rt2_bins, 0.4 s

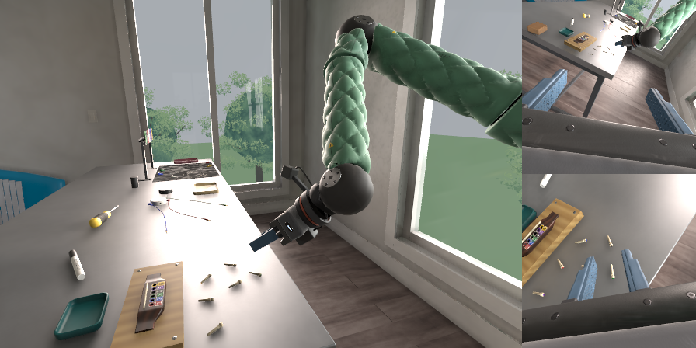R 704 -460 81, 52 -58 -62, -76 -65 -3, 36. L 699 116 231, 13 -96 -23, -98 -17 14, 110. Camera 883 17 340, -35 -91 -22, -93 36 -2

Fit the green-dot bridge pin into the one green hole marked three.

0 133 131 105 124 130 127 172 127 128 128 128 128 128 0
